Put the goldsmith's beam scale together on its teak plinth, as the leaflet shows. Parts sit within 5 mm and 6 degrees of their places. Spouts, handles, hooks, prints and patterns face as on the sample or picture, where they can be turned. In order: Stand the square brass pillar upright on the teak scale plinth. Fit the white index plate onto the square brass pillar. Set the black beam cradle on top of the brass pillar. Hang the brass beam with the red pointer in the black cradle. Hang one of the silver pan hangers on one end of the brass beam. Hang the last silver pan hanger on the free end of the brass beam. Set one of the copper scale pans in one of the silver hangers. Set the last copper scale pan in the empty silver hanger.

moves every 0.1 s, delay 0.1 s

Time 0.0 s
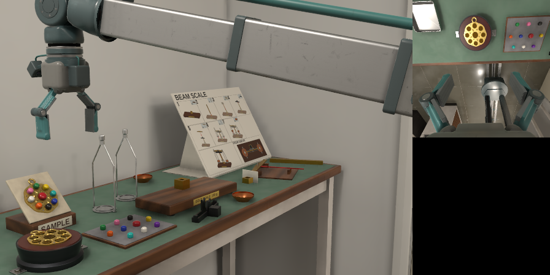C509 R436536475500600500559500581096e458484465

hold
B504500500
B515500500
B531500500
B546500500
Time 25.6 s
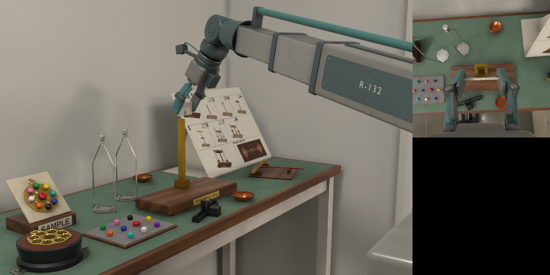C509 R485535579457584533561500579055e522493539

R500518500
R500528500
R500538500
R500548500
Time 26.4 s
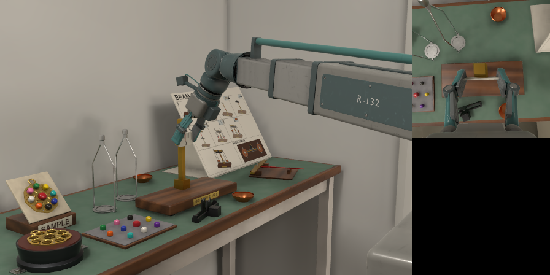C509 R485556579457584533561500579055e522511538

R501549500
R501539500
R501528500
R500518500
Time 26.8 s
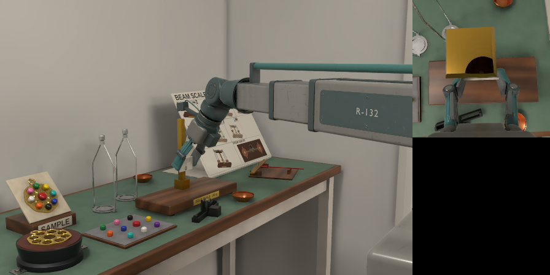C509 R485573579457584533561500579055e522525538

R500511500
hold
R500503500
hold
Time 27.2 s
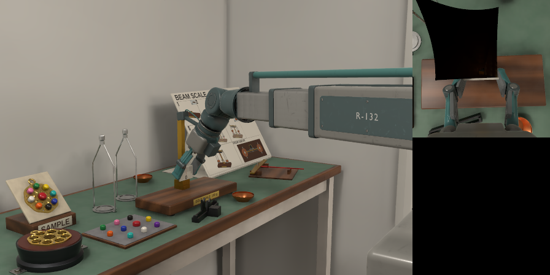C509 R485577579457584534561500579055e522529538

hold
R500501500499500500515
hold
hold
hold
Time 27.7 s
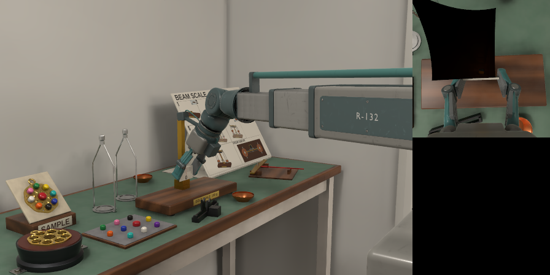C509 R485578579457584533561501579068e522529538

hold
hold
R501498499
R504493497
R509485493500500499500
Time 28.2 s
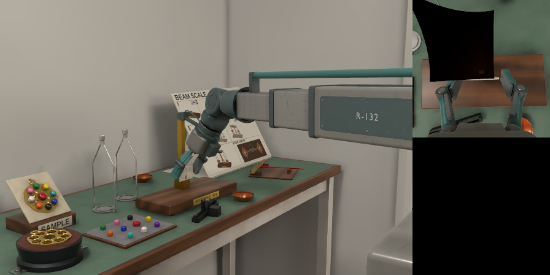C509 R485577578457584533561501579070e523528538

R514475488
R518474480498498496500
R521480470495495491500
R521492464492492486500
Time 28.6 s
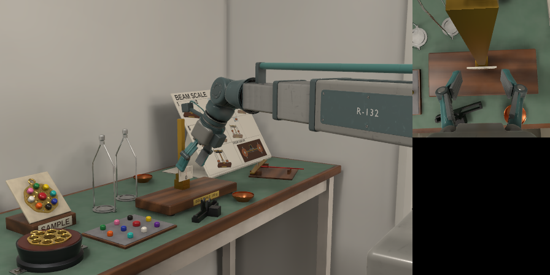C509 R491570573459586531560500580070e526521534

R520502460490490483500
R519507460490490481500
R519509460489490481500
R518510461489490481500
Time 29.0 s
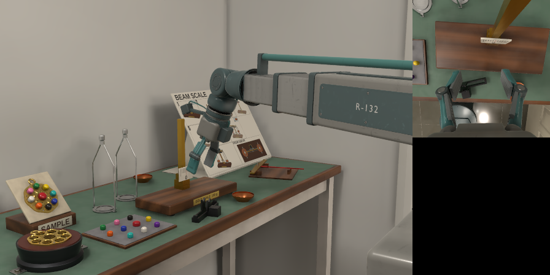C509 R497571560474595518551498586070e525518529

R518510461489489481500
R517511462490490482500
R516514465490491483500
R513517472492493487500
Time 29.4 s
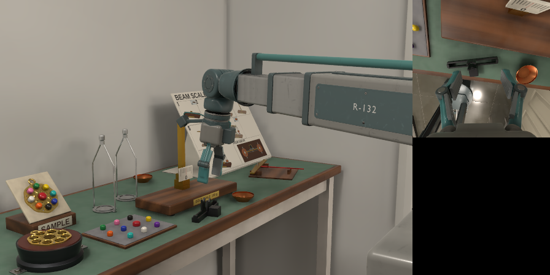C509 R503574548493600505540499591070e521519525

R508519483
R504516492
R501509498499499499500
hold
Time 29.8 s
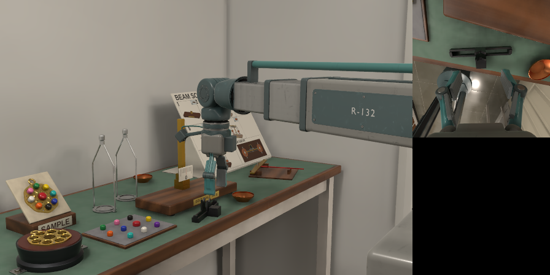C509 R505580544500600500537500593070e519523523

R500501500
hold
hold
R500507500500500500474
R500514500
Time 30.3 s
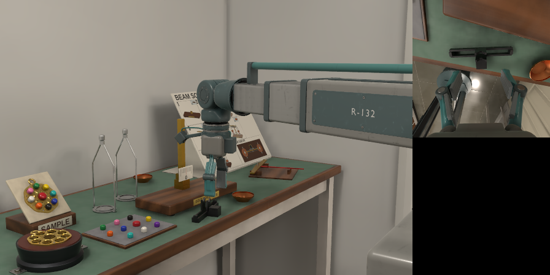C509 R505580544500600500536500593070e519523523

R500526500
R500532500
R500530500
R500524500
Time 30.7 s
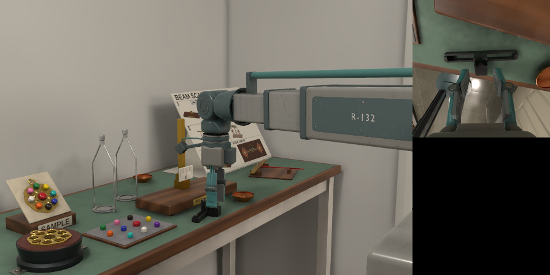C509 R505589544500600500536500593044e519531523

R500514500
hold
hold
hold
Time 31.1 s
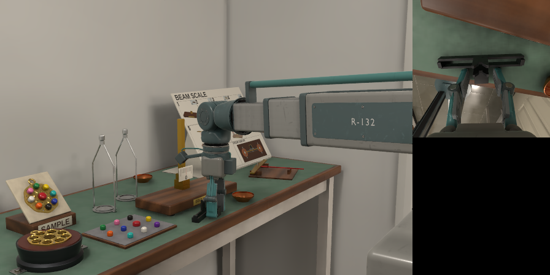C509 R505593544500600500536500593044e519534523

hold
R500500500500500499460
R500500500500500499460
R500500500500500500460
R500500500500500500460
R500500500500500500466
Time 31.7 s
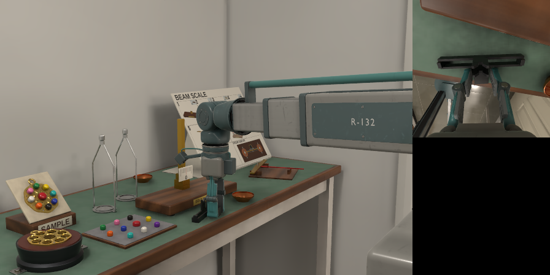C509 R505593544500600500536500593024e519534523

hold
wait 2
R500496500
R500490500
R500480501500503500500
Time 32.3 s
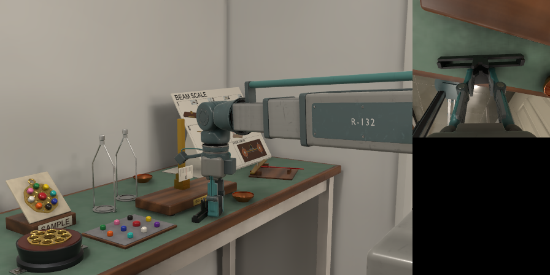C509 R505592544500600500536500593024e519533523

R499470502500509500500
R498466504500515500500
R496469505500520500500
R496474506500523500500
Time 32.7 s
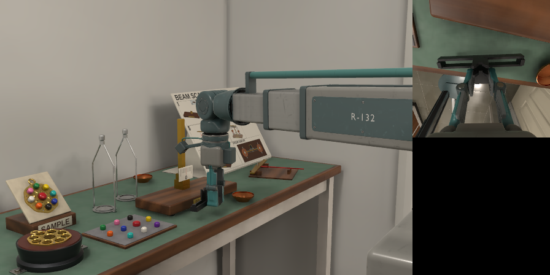C509 R504583544501600500546500589024e518525524

R496479507500525500500
R496481507500526500500
R496482507500526500500
R495482507500526500500
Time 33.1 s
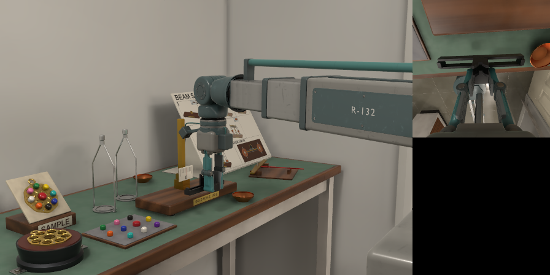C509 R503576546501600500568500573024e517519526

R495482507500526500500
R496482507500526500500
R496482507500525500500
R496482507500525500500
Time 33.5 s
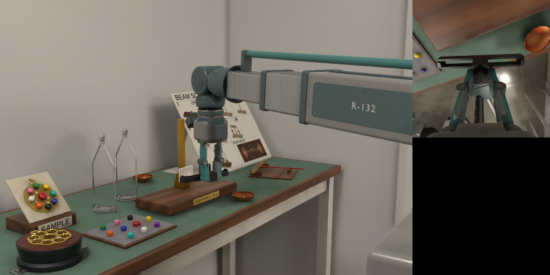C509 R502571548501600500584500554024e516516528

R496482507500525500500
R496482507500526500500
R496482507501526500500
R495482507501526500500
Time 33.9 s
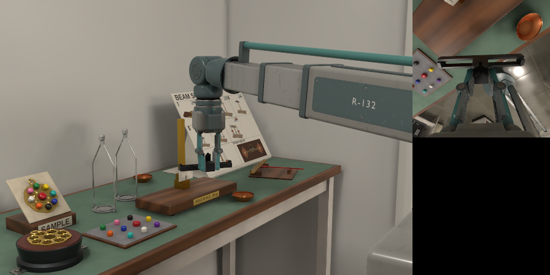C509 R500565551500600499597500524024e514509531

R495482508501525500500
R495482507500525500500
R496482507500525500500
R496482507500526500500
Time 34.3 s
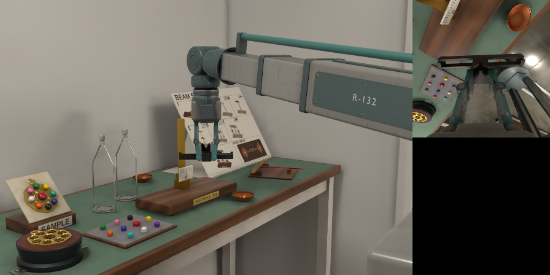C509 R499559553500600500600500496024e512504533

R496482507500526500500
R496482507500526500500
R496482507500525500500
R496483508500525500500
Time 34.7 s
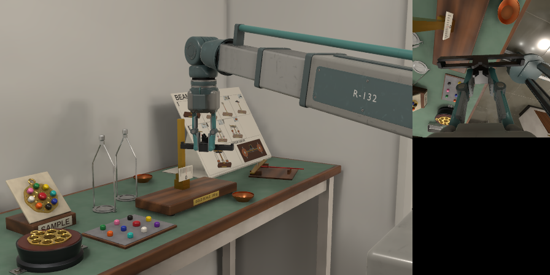C509 R497553555501600500595499468024e511500536

R495483508500526500500
R495483508500526500500
R495483508500526500500
R495484508500525500500
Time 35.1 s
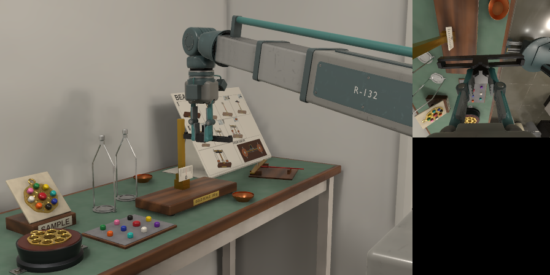C509 R496548558500600500582499442024e509495538

R495484509500525500500
R495485509500525500500
R494485509501526500500
R494485510501526500500
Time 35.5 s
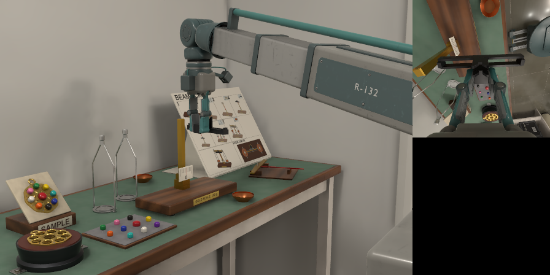C509 R494543560500600500565499424024e508492541

R494486510500526500500
R494487511500526500500
R493488511500526500500
R493488512500525500500
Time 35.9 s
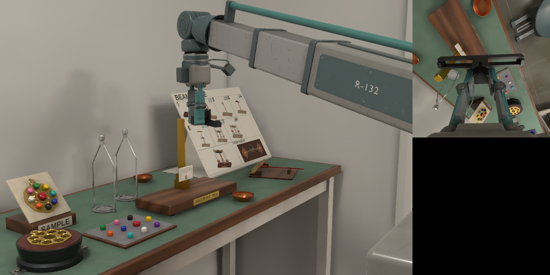C509 R492538564500600500537500407024e506487544

R492488512500525500500
R492489513500525500500
R492490513500526500500
R492491514500526500500
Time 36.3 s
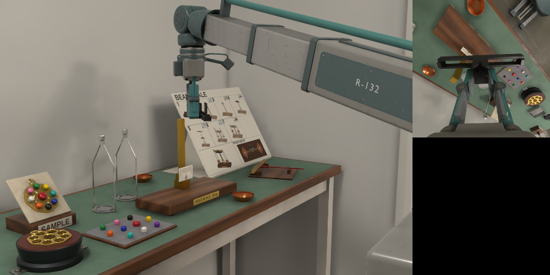C509 R490535568500600500510500401024e503483549

R492492515500526500500
R491493515500525500500
R490493516500525500500
R490494516500526500500
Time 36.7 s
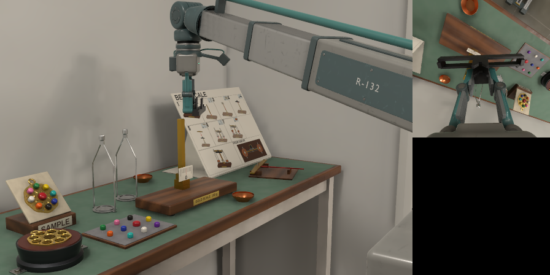C509 R487532573500600500481500402024e500481553

R490494516500526500500
R490495516500526500500
R490497516501526500500
R492501514501522500500
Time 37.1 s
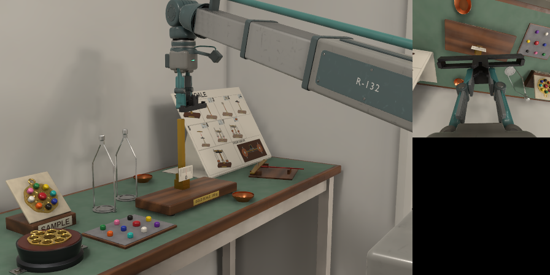C509 R484530578500600499454499411024e497480559

R495508509500515500500
R497510505500508500500
R499508502
hold
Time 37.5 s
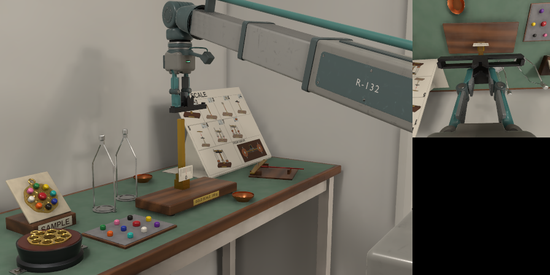C509 R482533581500600500440500420024e496482561

hold
hold
R499504500
R499508501500501500500
R499512501
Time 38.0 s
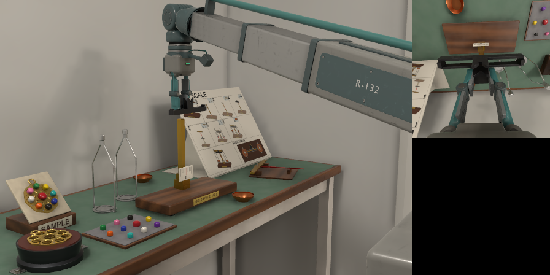C509 R482534581500600500439500420024e496483561

R499514501
R499513500499500499500
R500512500
R500511500
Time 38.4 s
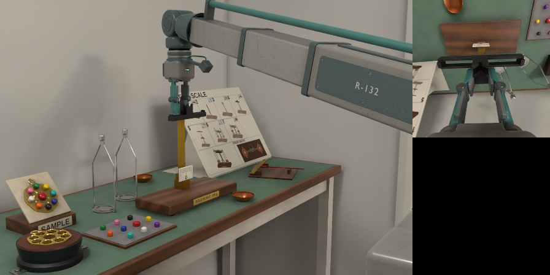C509 R482538581500600500439500421024e495487561

R501511499500500500500
R501510499
R501508499
hold
